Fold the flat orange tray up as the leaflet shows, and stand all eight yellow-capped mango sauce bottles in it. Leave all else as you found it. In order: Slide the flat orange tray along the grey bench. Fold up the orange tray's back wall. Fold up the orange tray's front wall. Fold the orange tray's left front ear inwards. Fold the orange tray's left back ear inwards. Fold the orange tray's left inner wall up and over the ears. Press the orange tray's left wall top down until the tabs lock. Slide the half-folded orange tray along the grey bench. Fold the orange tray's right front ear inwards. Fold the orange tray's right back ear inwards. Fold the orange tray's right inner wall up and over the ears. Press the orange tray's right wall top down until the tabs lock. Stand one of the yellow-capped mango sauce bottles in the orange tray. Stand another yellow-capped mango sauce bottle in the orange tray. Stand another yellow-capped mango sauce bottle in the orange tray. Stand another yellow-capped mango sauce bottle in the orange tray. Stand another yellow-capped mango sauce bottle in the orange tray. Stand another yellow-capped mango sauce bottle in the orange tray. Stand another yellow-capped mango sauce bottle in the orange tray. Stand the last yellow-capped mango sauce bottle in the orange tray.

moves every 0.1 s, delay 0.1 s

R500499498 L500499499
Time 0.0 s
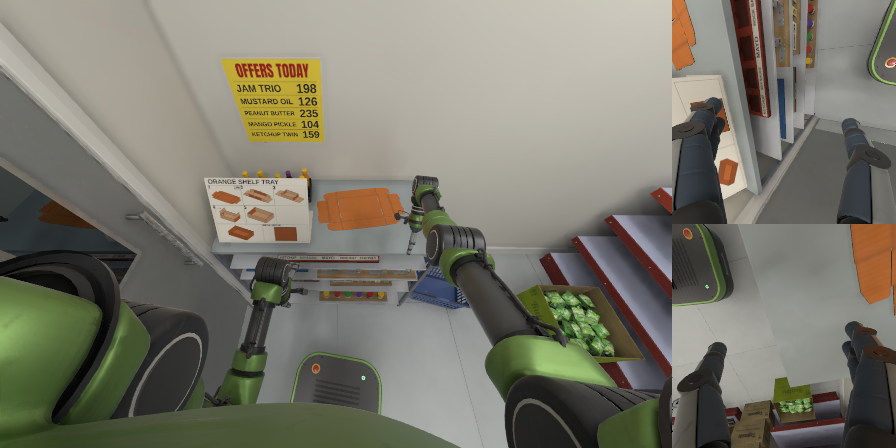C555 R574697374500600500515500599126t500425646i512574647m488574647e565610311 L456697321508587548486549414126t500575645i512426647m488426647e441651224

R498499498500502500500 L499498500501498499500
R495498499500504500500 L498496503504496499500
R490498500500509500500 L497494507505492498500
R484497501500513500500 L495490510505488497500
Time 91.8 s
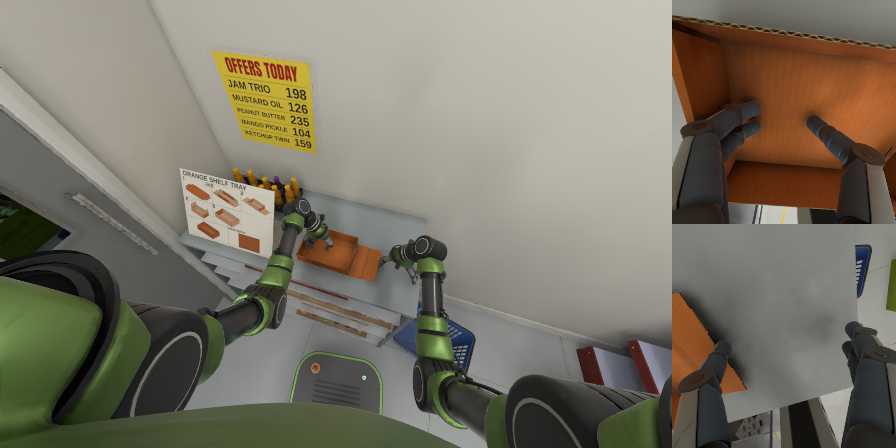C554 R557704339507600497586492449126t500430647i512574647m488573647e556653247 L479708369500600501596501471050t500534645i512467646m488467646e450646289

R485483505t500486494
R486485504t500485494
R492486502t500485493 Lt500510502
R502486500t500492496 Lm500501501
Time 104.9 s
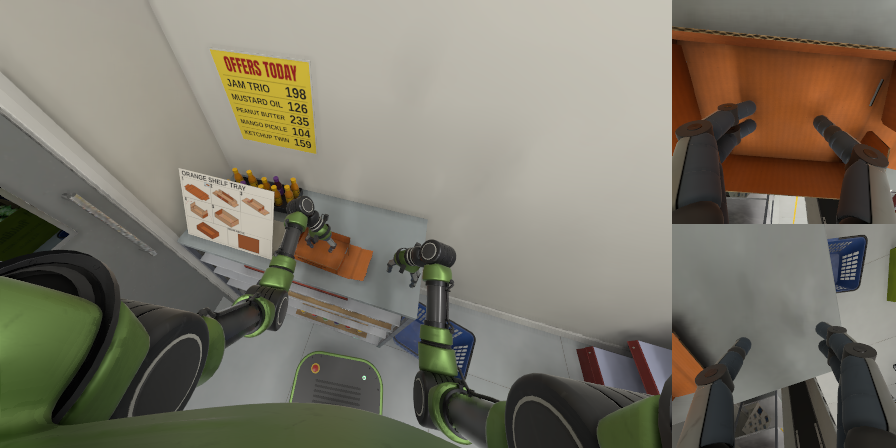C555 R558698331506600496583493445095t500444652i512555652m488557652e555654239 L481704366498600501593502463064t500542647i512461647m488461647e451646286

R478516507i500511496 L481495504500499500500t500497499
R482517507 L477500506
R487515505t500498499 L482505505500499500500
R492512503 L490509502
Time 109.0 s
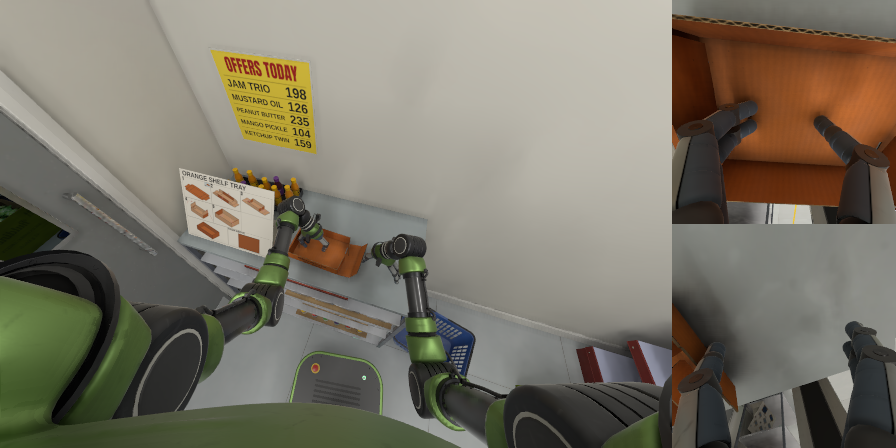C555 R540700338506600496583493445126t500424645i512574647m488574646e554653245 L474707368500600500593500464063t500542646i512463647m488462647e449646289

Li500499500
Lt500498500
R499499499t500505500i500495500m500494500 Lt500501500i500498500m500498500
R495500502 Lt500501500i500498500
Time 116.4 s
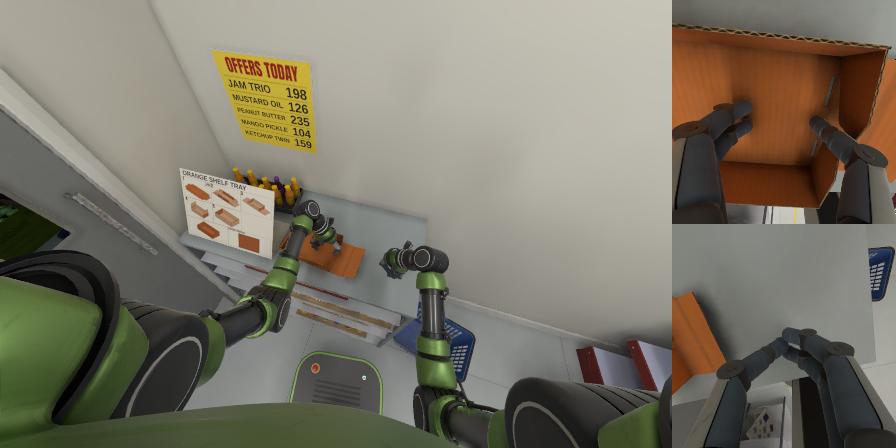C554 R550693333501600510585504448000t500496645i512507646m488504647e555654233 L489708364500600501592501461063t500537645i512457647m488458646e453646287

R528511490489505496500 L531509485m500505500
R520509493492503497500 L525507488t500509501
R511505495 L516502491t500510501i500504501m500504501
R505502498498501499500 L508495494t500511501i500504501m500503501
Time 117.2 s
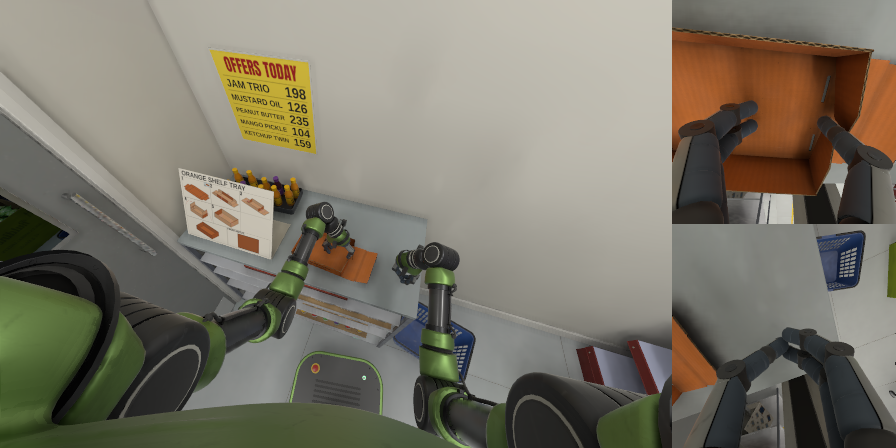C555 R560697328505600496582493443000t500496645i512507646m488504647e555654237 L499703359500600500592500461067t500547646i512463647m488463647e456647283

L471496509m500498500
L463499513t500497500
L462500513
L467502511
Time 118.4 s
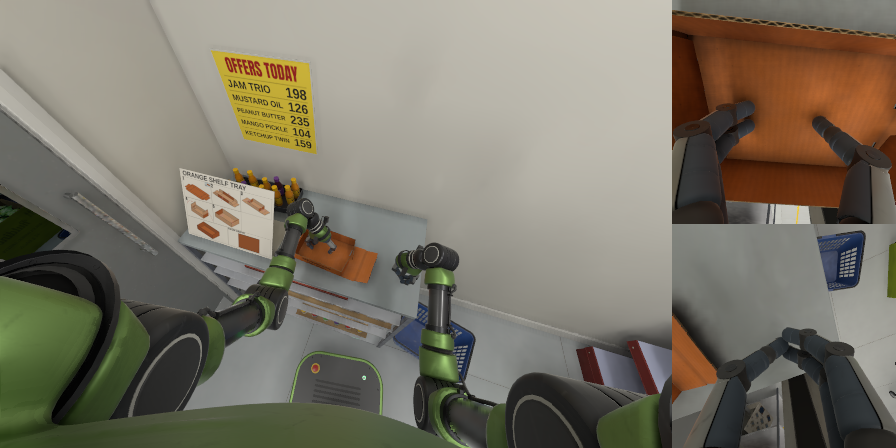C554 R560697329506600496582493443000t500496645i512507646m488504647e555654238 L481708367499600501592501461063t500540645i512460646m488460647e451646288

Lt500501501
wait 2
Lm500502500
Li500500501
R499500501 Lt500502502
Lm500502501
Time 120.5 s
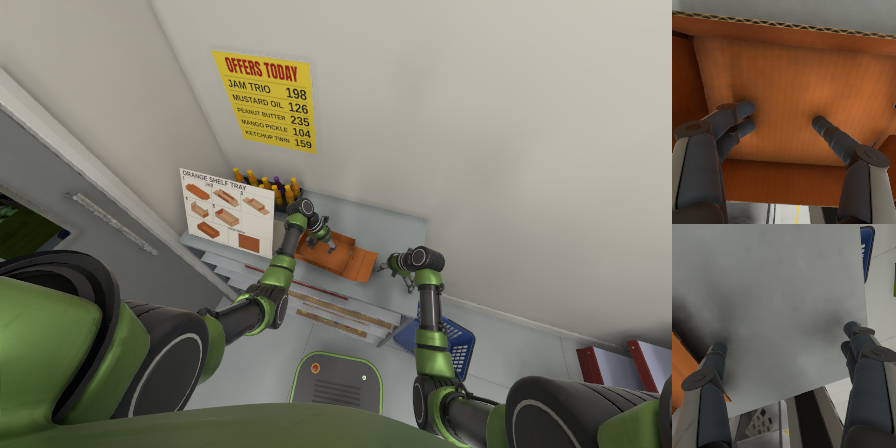C554 R554706331506600496582493443126t500425646i512573647m488573647e555654238 L481708367500600501592501461063t500540646i512461647m488460647e452646289

R493496504
R493493503
R493490503 L501511498
R493488503
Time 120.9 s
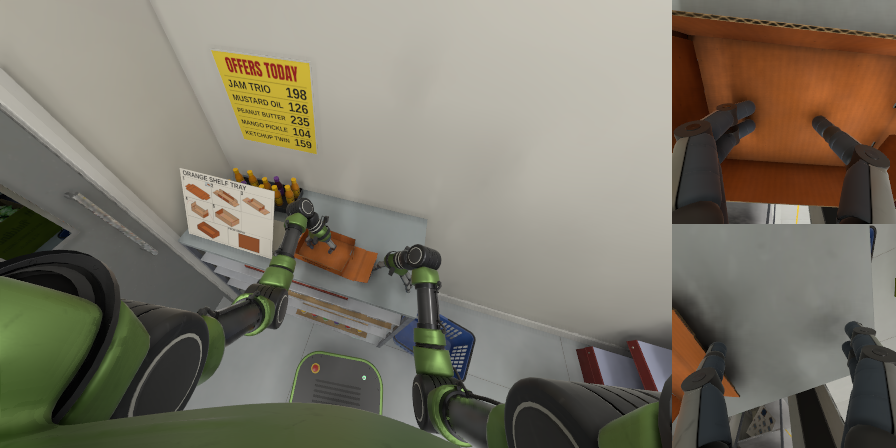C554 R552705333506600496582493443126t500425646i512573647m488573647e555654239 L481708367500600501592500461063t500540646i512461646m488461646e452646289

R492488504500499500500
R491489504t500500499 Li500498500
R490491504
R490493505 Lt500505501
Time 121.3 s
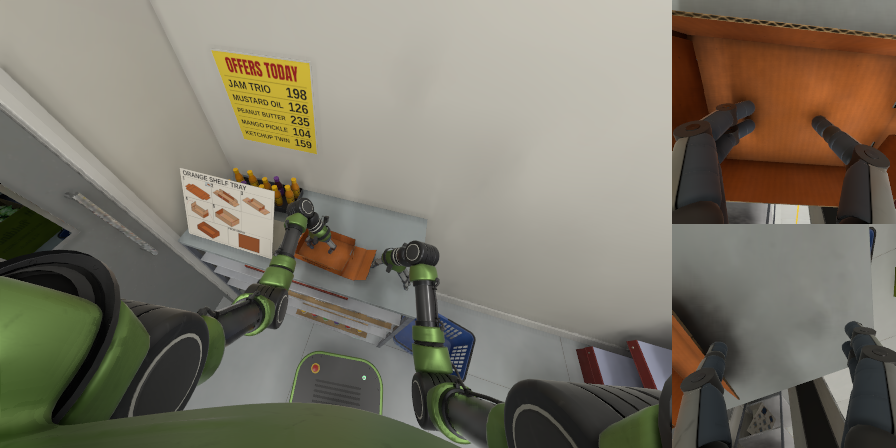C554 R549701334506600496582493443126t500426646i512573647m488573647e555654240 L482708367500600501592500461063t500540646i512460646m488460646e452646289

R490497505 Li500498501
R490500505t500498499
R493501504
Lt500506500
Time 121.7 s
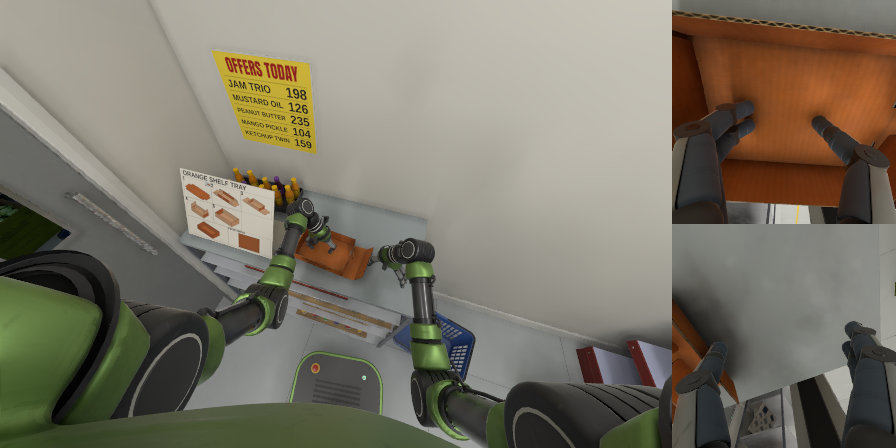C554 R545700335506600496582493443126t500426646i512573647m488573647e555654242 L482708367500600501592501461063t500540646i512460647m488460647e452646289

R499501501t500498499
hold
Rt500497500 Lt500506501
Rt500497500
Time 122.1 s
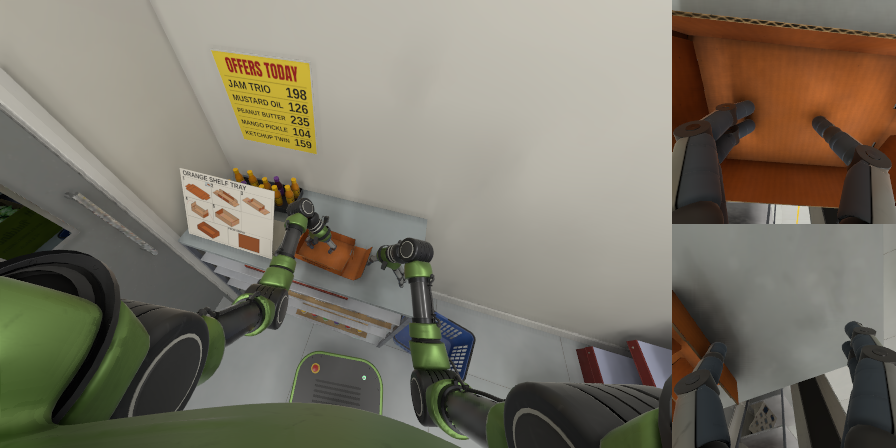C554 R545700335505600496582493443126t500425645i512573647m488573647e555654242 L481708367499600501592501461063t500540645i512460647m488460647e452646289

R499501501t500504500i500496500m500496500
R495502504t500513500i500489500m500488500
R491503506
R489504507500500501500t500510499i500490499m500490499 Lt500507501
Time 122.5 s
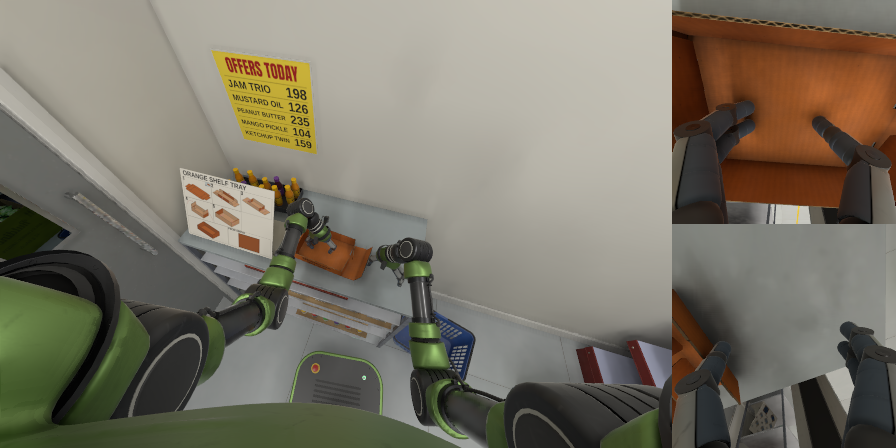C554 R544700336505600496582493443115t500433646i512566648m488565647e555654243 L482708367499600501592501461063t500540645i512460647m488460647e452646289

R490506506501500501500t500510499i500490499m500490499
R492507505502500502500t500501500i500501500m500499500
R493508504502500502500t500505500i500497500m500496500
R493508504501500502500t500509501i500493501m500492501 Lt500507502
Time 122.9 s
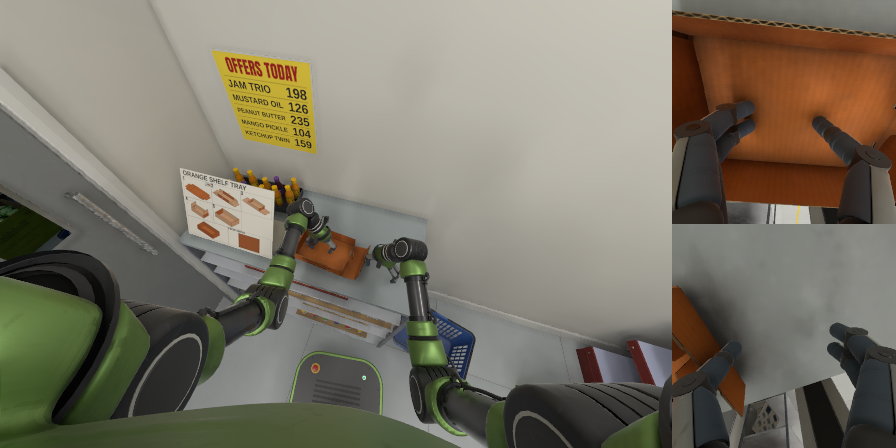C554 R541702338504600498582496443099t500442646i512559647m488557647e554654244 L482708367499600501592501461063t500540645i512460647m488460647e452646289

R492508505t500512500i500489500m500489500
R492507505501500501500t500509500i500491500 Li500499500
R493507504501500501500t500495499i500501499m500502500
R494507504501500502500t500491499m500505500 Lt500508501
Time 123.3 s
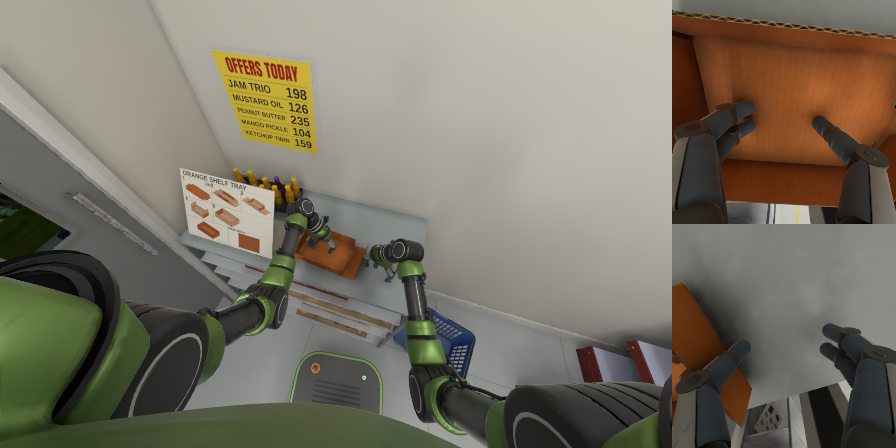C554 R538704339502600499582498443078t500454646i512549647m488548647e554654244 L482708367500600501592500461063t500540646i512460647m488461647e452646289

R495506503t500489499
R497504503501500501500t500493499 Lm500500501
Rt500495499
Lm500499501
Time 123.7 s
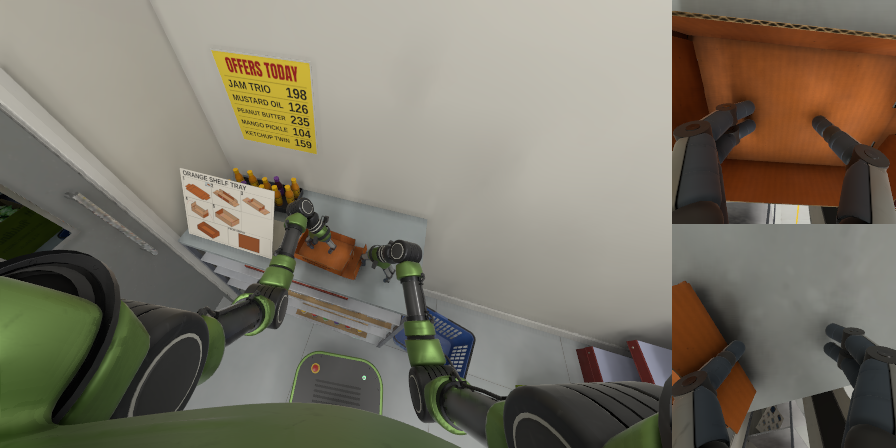C554 R536706340500600500582500443089t500447646i512553646m488553647e554654244 L481708367500600501592500461063t500540646i512460647m488461647e452646289

Rt500494499
Li500501500m500499500
R499500501500500501500t500501500i500495500m500496500
R496498503503500505500t500504500i500494500
R493496504507500510500t500505500m500495500
R491495504511500513500t500505500i500494500m500495500 Lt500508500
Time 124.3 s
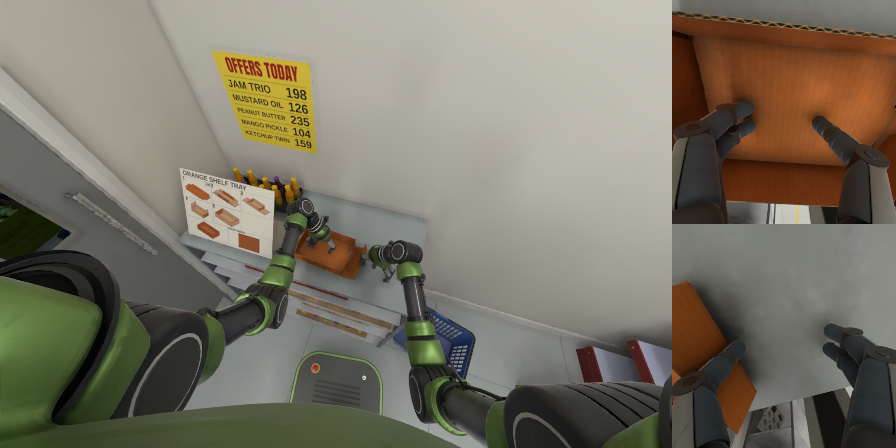C554 R536706340498600501582503443084t500449646i512550646m488550647e554654244 L481708367500600500592500461063t500541646i512460647m488461647e452646289

R490495503513500515500t500505500i500494500m500495500
R488494502515499516500t500505500i500494500m500495500 L501511498m500498500
R486494502516499516500t500505500i500495500m500495500 Lt500508501
R485494502517499515500t500505500i500495500m500495500 Lm500497501
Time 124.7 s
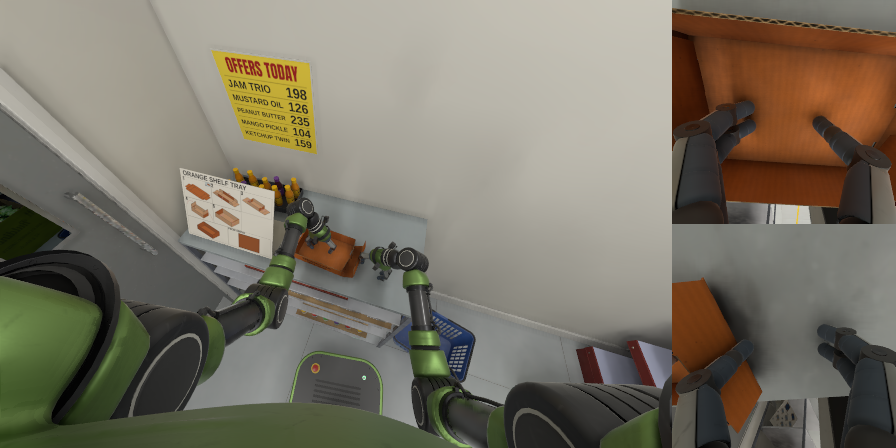C554 R532704342481597516580525445069t500458646i512543646m488545647e555654237 L481708367499600501592501461063t500541645i512460646m488461646e452646289

R483495502517499515500t500505500i500495500m500495500
R483497501518498514500t500505500i500495500m500495500
R483497500519498514500t500505500i500495500m500495500
R484497498519498512500t500505500i500495500m500495500
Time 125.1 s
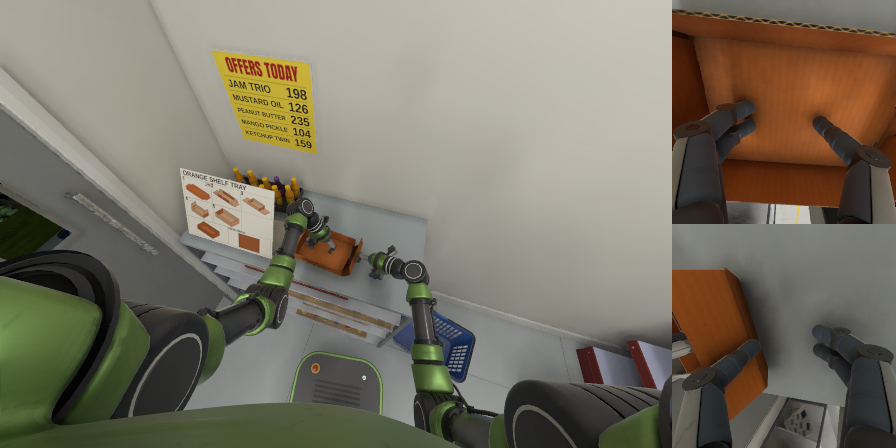C554 R526702343464587534574549454056t500466645i512538646m488539647e554654230 L481708367500600501592501461063t500541645i512460646m488461646e452646289

R484495497519497511500t500505500i500495500m500495500
R484492497519497509500t500505500i500495500m500495500 Lm500496500
R483488497518497507500t500505500i500495500m500495500
R482486497515498503500t500504500i500495500m500495500
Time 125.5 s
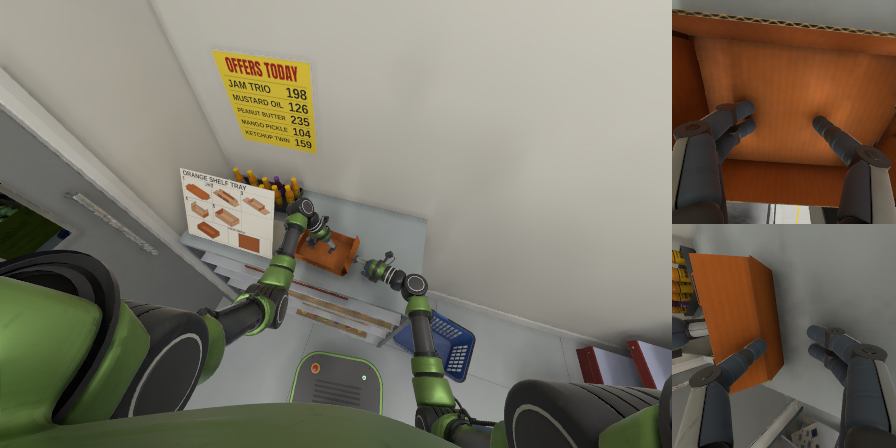C554 R520699342451571551567568470043t500473645i512532646m488534647e554654225 L481708367499600501592501461063t500541645i512460646m488461647e452646289

R480486498511499499500t500504500i500495500m500495500 Lm500496501
R478491501505500494500t500504500i500495500m500495499 Lm500497501
R477496503499501489500t500504500i500495500m500494499
R479502505494503486500t500504501i500495500m500495500 Lm500498501
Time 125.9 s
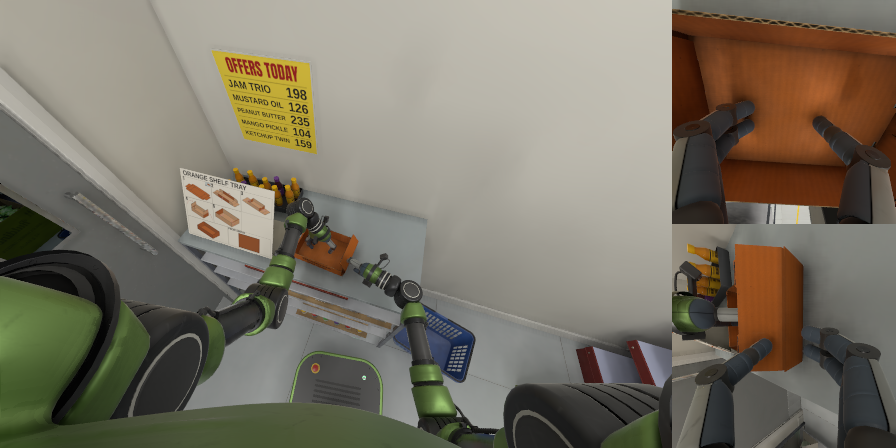C554 R513695342450563560567571481032t500479645i512527646m488528647e555653221 L481708367500600501592501461064t500541645i512460646m488459647e452646289

R482506506490504483500t500504500i500496500m500496500
R486510505489503482500t500504500i500496500m500496500
R490512505489502482500t500505500i500496500m500496500 L501509498
R494513503489500482500t500501500i500496500m500496500 L501501498
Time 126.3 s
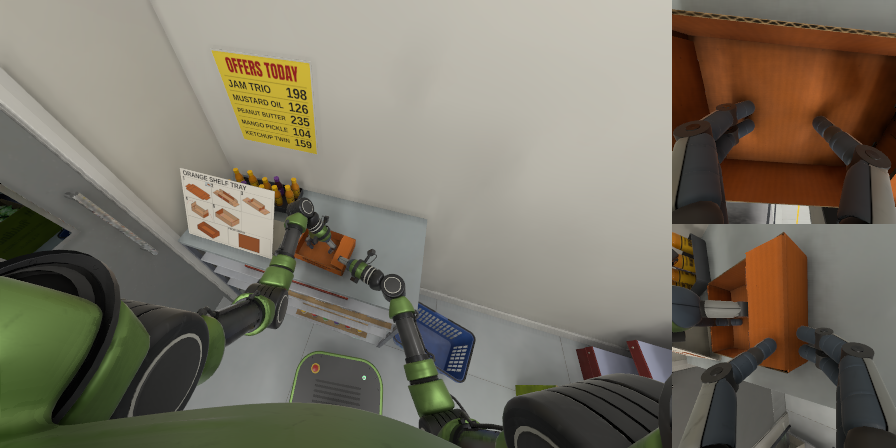C554 R507696343466576555579555473022t500484645i512522646m488523646e557654224 L481708367499600501592501461064t500541645i512460647m488459647e452646289

R497513503490500482500t500498500i500496500m500496500 L501493498
R499510501493499487500i500496500m500496500 L501492498m500499500
R500506499496500493500i500496500m500496500 Lt500497499i500502500m500502499
Ri500496500m500501500 L500496497t500489499i500505500m500505499
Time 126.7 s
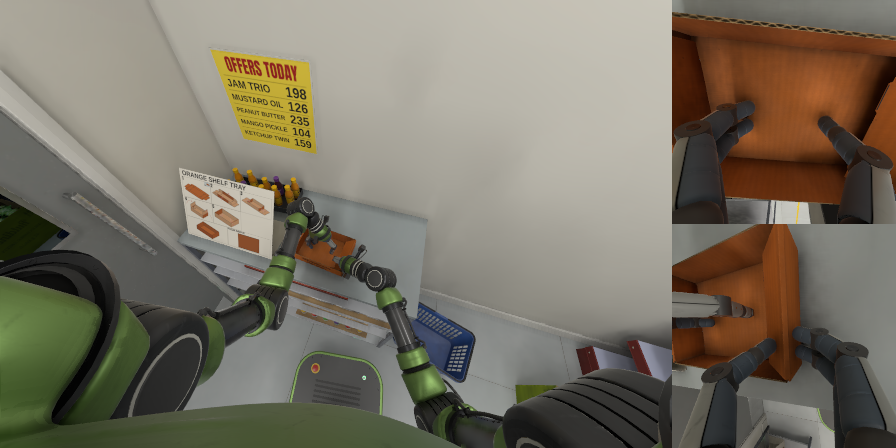C555 R505700343482587546588535467018t500483645i512517646m488519646e556654229 L482706366498600500592502461072t500548646i512461647m488458647e452646287

Ri500501500m500501500 Lt500500499i500499500m500501499
Rt500504499i500498499m500498499 Lt500500499i500498500m500501500
Rt500508497i500495498m500494498 Lt500499500m500499500
Rt500509497i500493498m500492498 Lt500497500
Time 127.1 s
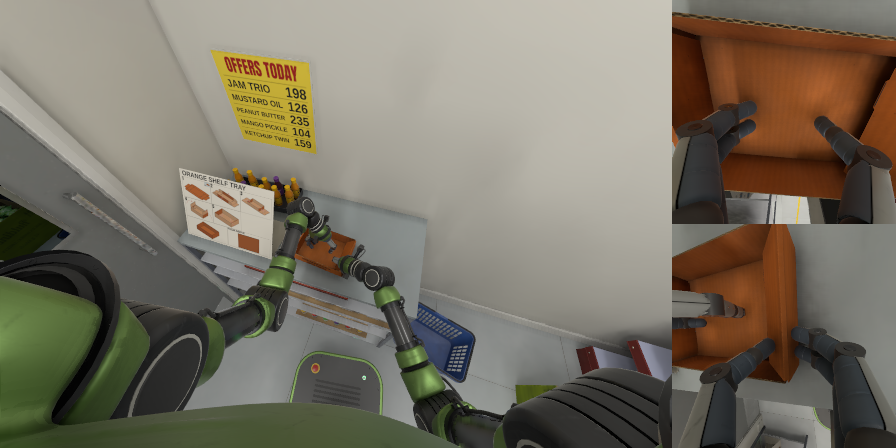C554 R505701343484588544589533467018t500482645i512516647m488518646e555654230 L481705366498600501592502461066t500544645i512462647m488461646e452646287

hold
Ri500494498
Rt500507498i500494498
hold
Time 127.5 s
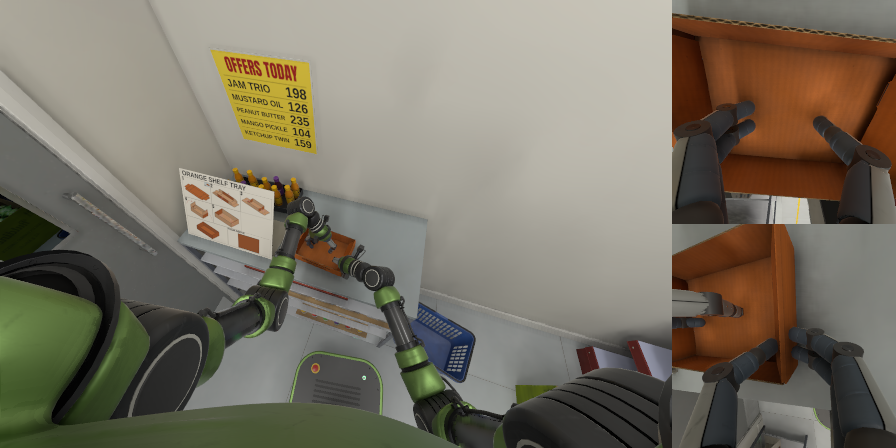C555 R505701342484588544589532467011t500486644i512513646m488514645e555654229 L481705365498600501592502461064t500541645i512460647m488461646e452646286

Rm500496499
Rt500506498m500496499
Ri500495499m500496499
R501500499500500499500 L500499499t500497500i500503500m500503500
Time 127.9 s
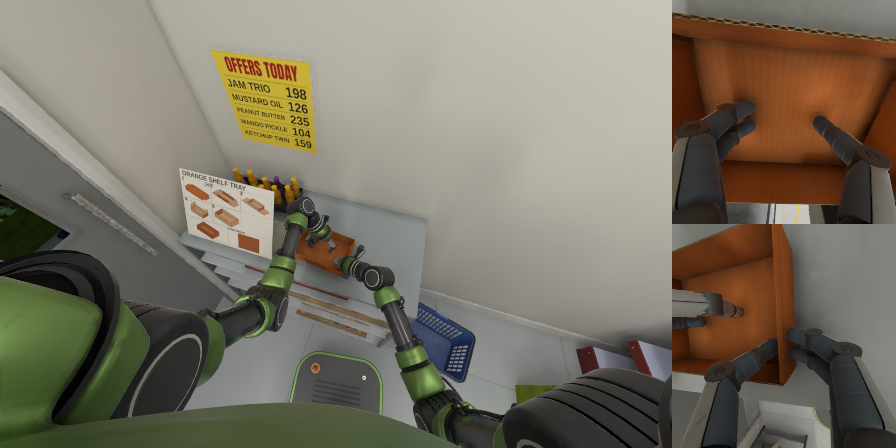C555 R505701343484588544589532467008t500488644i512511645m488513645e555654229 L481705365498600501592502461064t500541645i512460647m488461646e452646286

R502502498497500494500m500496499 L500493501500500499500t500495500i500505500m500505500
R504505497494500488500t500506498 L501486502499500497500t500495500
R504507497492501483500 L502476505497500493500t500495500i500505500m500505500
R504509497491502481500m500496499 L503469507496500491500t500495500i500505500m500505500
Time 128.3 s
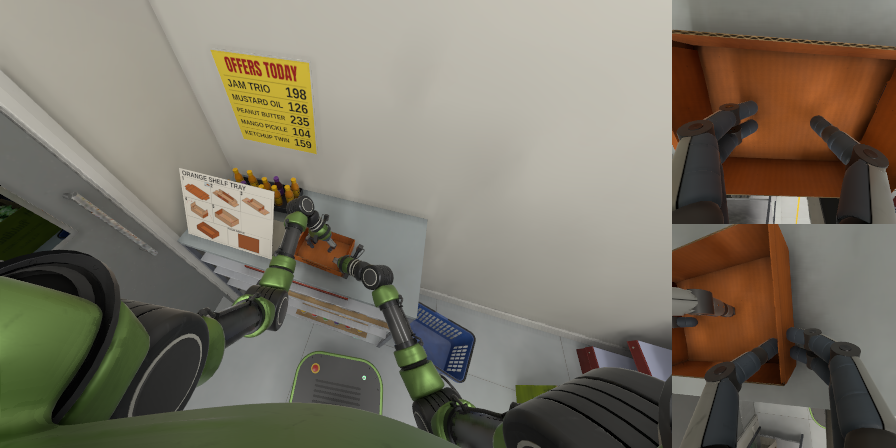C555 R506702342490590542590526466007t500488644i512510645m488512645e555654231 L482703366499600500592501461056t500538645i512464647m488464646e451646287

R502512498490504480500t500506498 L507468506495500489500t500495500i500505500m500505500
R501515500490505480500 L513471504495500488500t500495500i500505500m500505500
R501513500493505485500i500496498 L521479500494500487500t500495500i500505500m500505500
R501509499i500495498 L529485497494500486500t500495500i500505500m500505500
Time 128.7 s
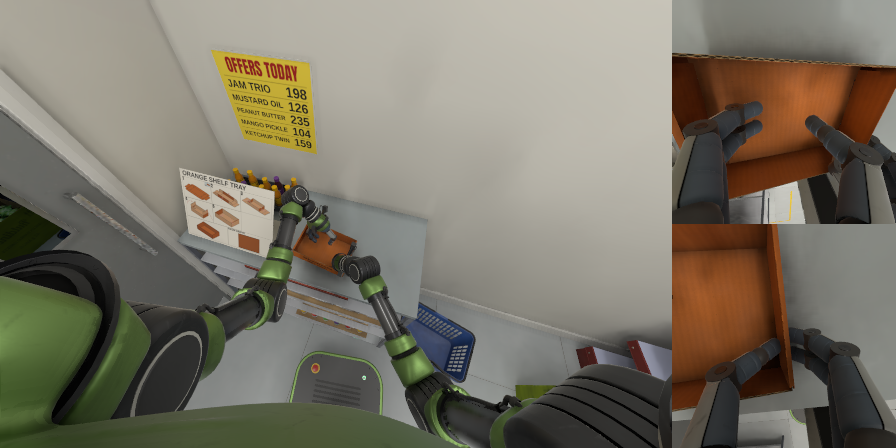C555 R507705342512594532592501461004t500490643i512510645m488510645e552654239 L484693368511599495591488461046t500532645i512469647m488469647e451644292

L537490493494500485500t500495500i500505500m500505500
L543492490493500484500t500495500i500505500m500505500
R503504498 L546493489493500483500t500495500i500505500m500505500
L547494489493500482500t500495500i500505500m500505500
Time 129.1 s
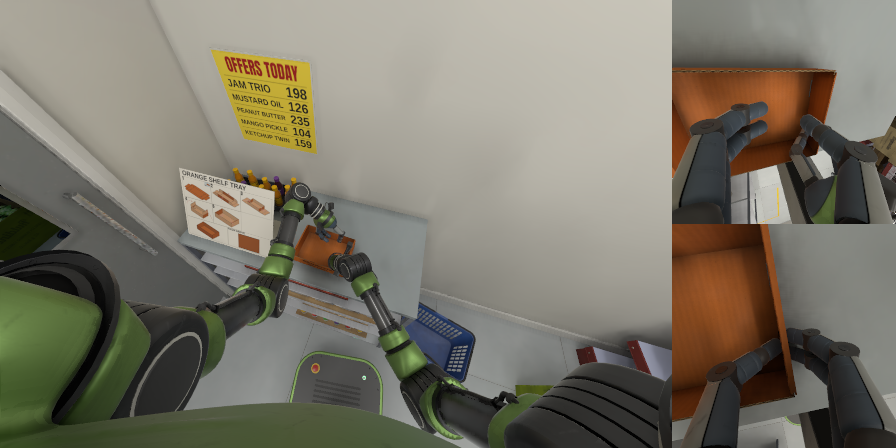C555 R507706342520594529591494459002t500490643i512509645m488510645e550654241 L496689366529595488588469463034t500526645i512475647m488475647e452643294

L543495490493499483500t500495500i500505500m500505500
Rm500497499 L537496491494499485500t500495500i500505500m500505500
L528499493495500489500t500495500i500505500m500505500
L520502495497500492500t500495500i500505500m500505500
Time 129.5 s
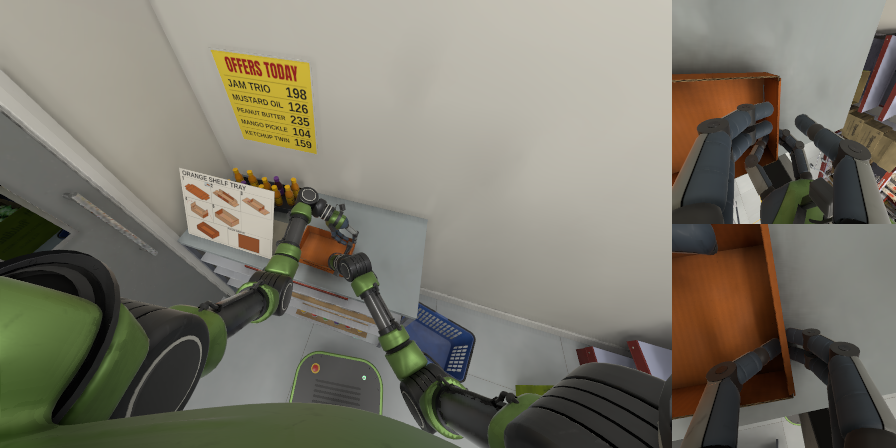C555 R507706342520594529591494459002t500490643i512509645m488510645e550654241 L512687363547586480580449467022t500520645i512481647m488481647e455642295

L512507497t500495500i500505500m500505500
L506511498t500495500i500505500m500505500
L502509498t500495500i500505500m500505500
L500505499t500495500i500505500m500505500
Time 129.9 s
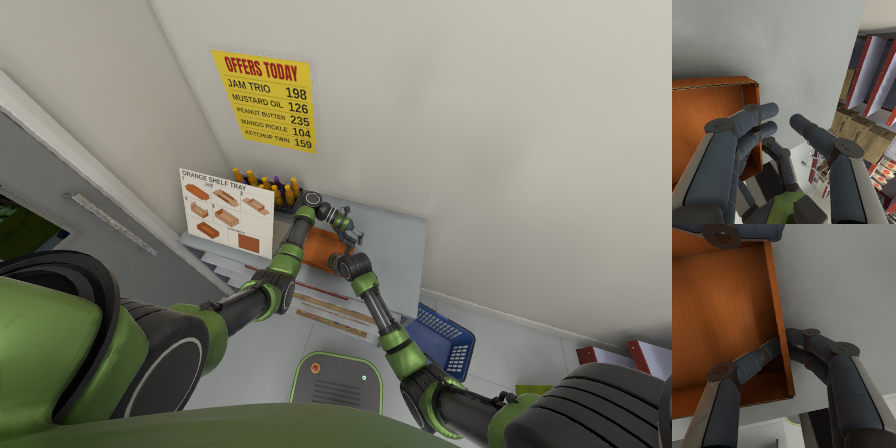C555 R507706342520594529591494459002t500490643i512509645m488510645e550654241 L517689362553582478576443468011t500514645i512486647m488486647e456641296

Lt500495500i500505500m500505500
Lt500495500i500505500m500505500
Lt500495500i500506500m500505500
Rt500506499i500495499m500496499 Lt500497499i500503499m500503499
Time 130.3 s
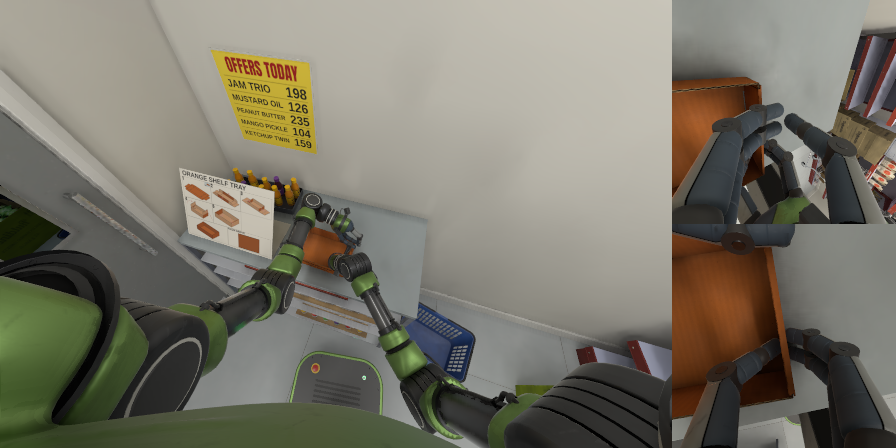C555 R507706342520594529591494459002t500490643i512509645m488510645e550654241 L517690362553582478576443468000t500508645i512492647m488492647e456641296

Rt500513494i500489496m500490496 L500504499500498500500t500489495i500509496m500509496
Rt500519490i500484493m500485493 L500508499500495500500t500481489i500515492m500515492
R502505498 L500512498t500478487i500518491m500518491
R502506498i500484492m500485493 L500513498t500486493i500512495m500512495
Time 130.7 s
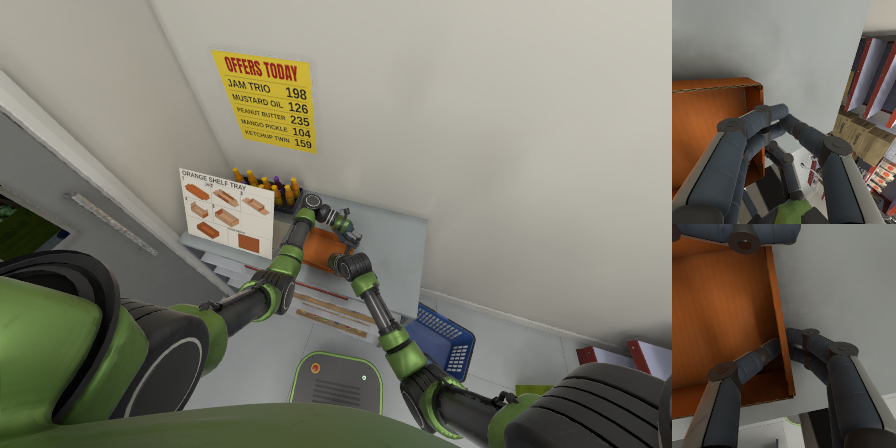C555 R507706342520594529591494459001t500491643i512508645m488510644e550654241 L517692362553582479576443470000t500503644i512497645m488497645e456642295

R502508498 L498514499500499500500t500494497i500506498m500506498
R502510498 L496514499t500501500i500501500m500501500
R502512498 L495515500t500502501i500498501m500498501
R502515498 L495518500t500499500
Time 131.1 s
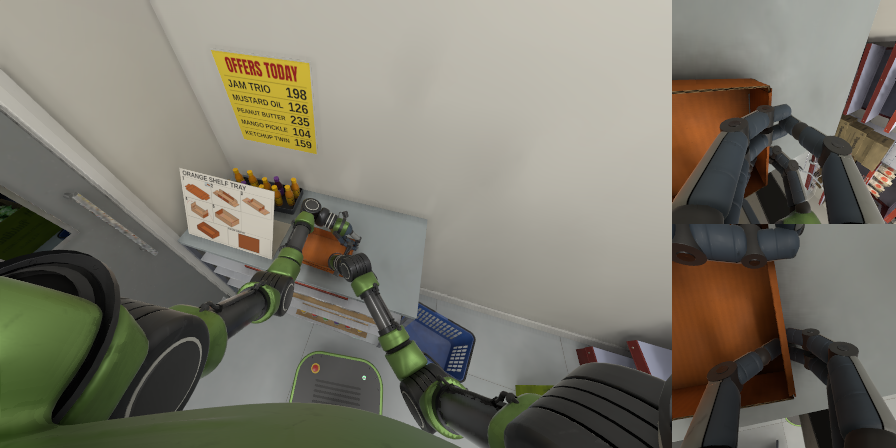C554 R507707343520593530591494459000t500492642i512508644m488509644e550654242 L517695362554582481577443472000t500504644i512500645m488500645e455642296

R502515498t500519490i500485493m500485494 L495519499t500498499
R502515498 L496519499i500494502m500493502
Li500491503
hold
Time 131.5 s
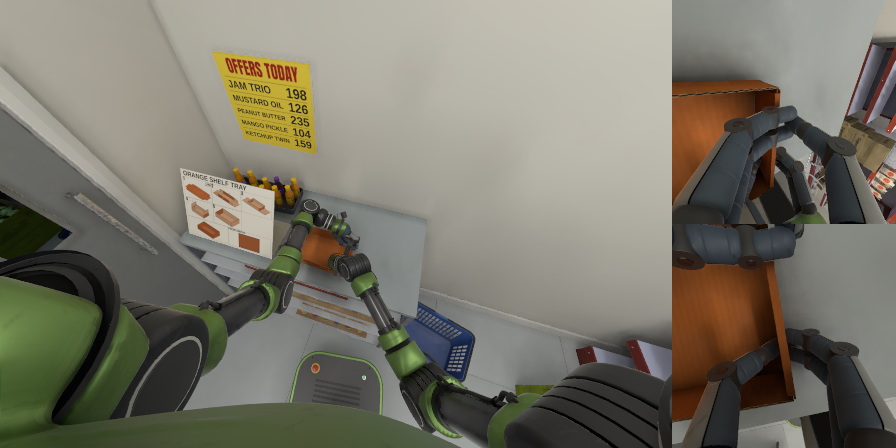C554 R507708344520593530591494459000t500491643i512508644m488509644e550654244 L515697364554582482577443471000t500509646i512506642m488506642e455641298

Lt500495498m500488505
Li500488505
R502510498 L501509498t500495498
R502506498 L503503497
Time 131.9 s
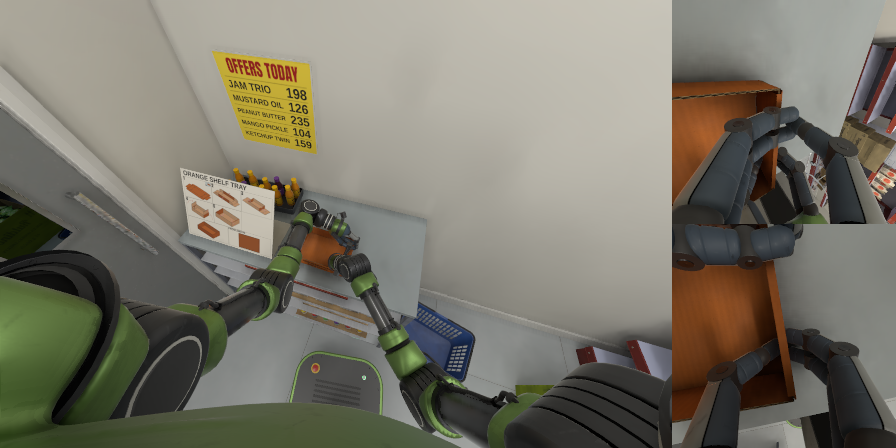C554 R507708344520593530591494459000t500491642i512508644m488509644e550654244 L515697364554582482577443471000t500510645i512507641m488507640e455641298

R502503498 L506496497t500496499i500488505m500487505
R502501498 L507489497
R502500498 L506481498t500498499i500490504
R502500498 L504475498
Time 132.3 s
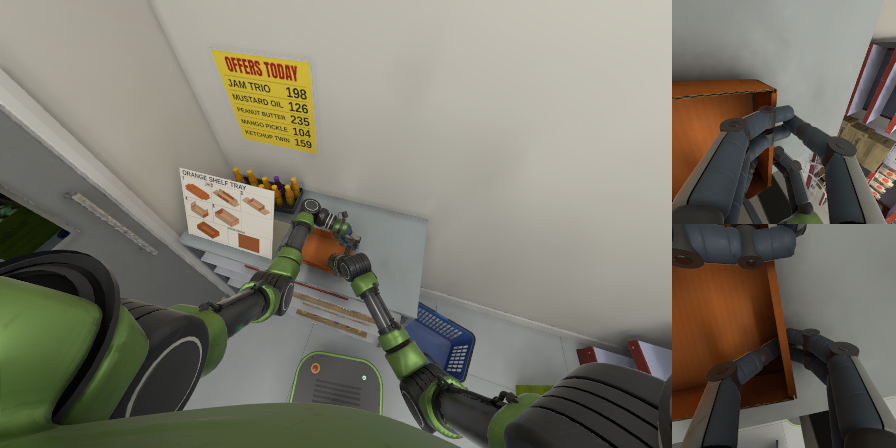C554 R507707343520594529591493459000t500491643i512508644m488509644e550654242 L516695362554582481577443472000t500507644i512500643m488500643e455642295

L501479497i500497501
L500488497t500492496i500506497m500506498
Rt500518491i500486494m500486494 Lt500483490i500514493m500514493
Rt500513494i500490496m500491496 Lt500478487i500518491m500518491
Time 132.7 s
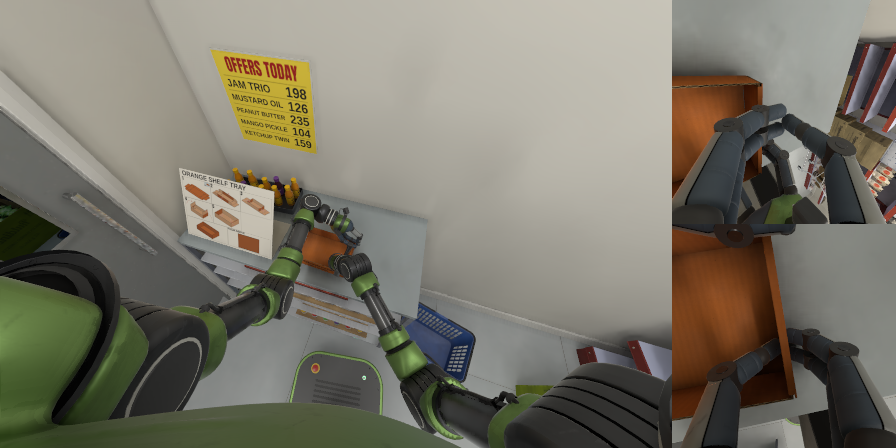C555 R507707342520594529591493459000t500491643i512508644m488509644e550654241 L517689361554582481577443472000t500505643i512495645m488494645e455643293

Lt500485492i500512494m500512494
Rt500514493i500489496m500490496 Lt500493497i500506498m500506498
Rt500517492i500487495m500487495 Lt500499500i500501500m500501500
Rt500509496i500492497m500493497 L500496499t500503501i500498501m500498501
Rt500501500i500499500m500499500 L501489499t500515503i500486502m500486502
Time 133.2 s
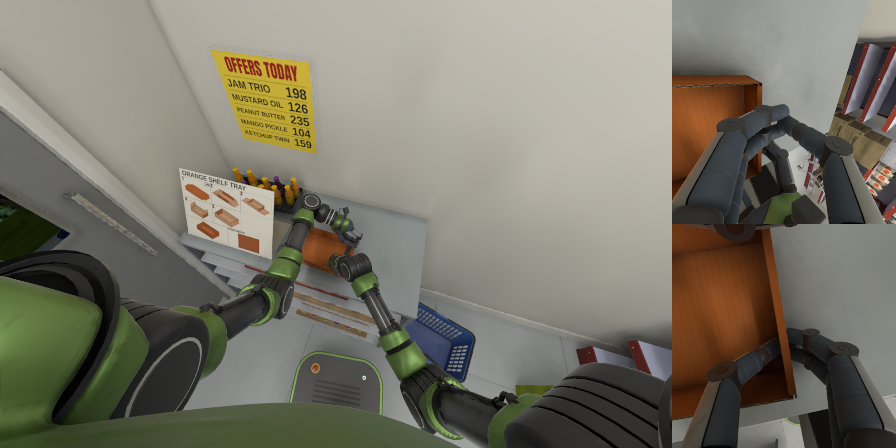C555 R507707342520594529591493459001t500491643i512508645m488509645e550654241 L517689362554582481577443472000t500502642i512497645m488497645e455643293

Rt500499500i500501500m500501500 L501484500t500528503i500472502m500472502
Rt500497500i500503500m500503500 L499482503501498502500t500530502i500469501m500469501
R500498499t500497500i500504500m500504500 L496485507501495504500t500523500
R500491499t500492500i500509500m500508500 L491490513502492506500t500512500m500489500
